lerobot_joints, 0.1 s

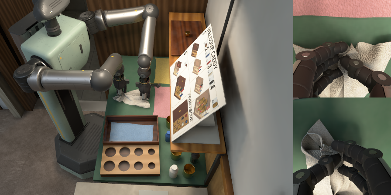R joints 101 -12 -112 108 -57 2 96, 302 145 838, -6 12 -99, -38 91 14, 0, tips 0 -11 143, 23 -6 142, 0 7 148, -23 -2 144. L joints 103 35 -124 115 -62 -1 -83, 449 184 819, -1 2 -100, 33 -94 -2, 0, tips 0 6 141, 23 -1 144, 0 -12 147, -23 -2 144. Torso joints 701. Base. Camera 908 -696 2065, -28 55 -78, 89 45 0
{"right_j1.pos": 100.6, "right_j2.pos": -11.7, "right_j3.pos": -111.5, "right_j4.pos": 107.8, "right_j5.pos": -56.6, "right_j6.pos": 2.3, "right_j7.pos": 95.8, "right_grip.pos": 0, "right_thumb_x.pos": 0.0, "right_thumb_y.pos": -10.8, "right_thumb_z.pos": 143.3, "right_index_x.pos": 23.0, "right_index_y.pos": -6.3, "right_index_z.pos": 142.1, "right_middle_x.pos": 0.0, "right_middle_y.pos": 6.8, "right_middle_z.pos": 147.8, "right_ring_x.pos": -23.0, "right_ring_y.pos": -2.1, "right_ring_z.pos": 144.2, "left_j1.pos": 103.0, "left_j2.pos": 34.8, "left_j3.pos": -124.1, "left_j4.pos": 115.5, "left_j5.pos": -62.5, "left_j6.pos": -1.4, "left_j7.pos": -83.5, "left_grip.pos": 0, "left_thumb_x.pos": 0.0, "left_thumb_y.pos": 5.8, "left_thumb_z.pos": 141.5, "left_index_x.pos": 23.0, "left_index_y.pos": -1.5, "left_index_z.pos": 143.8, "left_middle_x.pos": 0.0, "left_middle_y.pos": -12.2, "left_middle_z.pos": 147.5, "left_ring_x.pos": -23.0, "left_ring_y.pos": -2.0, "left_ring_z.pos": 143.8, "t1.pos": 701.2, "forward.pos": 0.0, "left.pos": 0.0, "turn_left.pos": 0.0}

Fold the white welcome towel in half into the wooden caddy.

{"right_j1.pos": 101.1, "right_j2.pos": -11.8, "right_j3.pos": -111.0, "right_j4.pos": 108.1, "right_j5.pos": -57.2, "right_j6.pos": 2.5, "right_j7.pos": 96.5, "right_grip.pos": 0, "right_thumb_x.pos": 0.0, "right_thumb_y.pos": 1.8, "right_thumb_z.pos": 137.3, "right_index_x.pos": 23.0, "right_index_y.pos": -6.1, "right_index_z.pos": 142.5, "right_middle_x.pos": 0.0, "right_middle_y.pos": -6.5, "right_middle_z.pos": 142.3, "right_ring_x.pos": -23.0, "right_ring_y.pos": -4.9, "right_ring_z.pos": 142.8, "left_j1.pos": 103.4, "left_j2.pos": 35.0, "left_j3.pos": -123.9, "left_j4.pos": 115.9, "left_j5.pos": -62.7, "left_j6.pos": -1.1, "left_j7.pos": -83.3, "left_grip.pos": 0, "left_thumb_x.pos": 0.0, "left_thumb_y.pos": -4.4, "left_thumb_z.pos": 136.4, "left_index_x.pos": 23.0, "left_index_y.pos": 0.7, "left_index_z.pos": 142.9, "left_middle_x.pos": 0.0, "left_middle_y.pos": 2.3, "left_middle_z.pos": 142.1, "left_ring_x.pos": -23.0, "left_ring_y.pos": 2.0, "left_ring_z.pos": 142.7, "t1.pos": 701.1, "forward.pos": 0.0, "left.pos": 0.1, "turn_left.pos": 0.0}
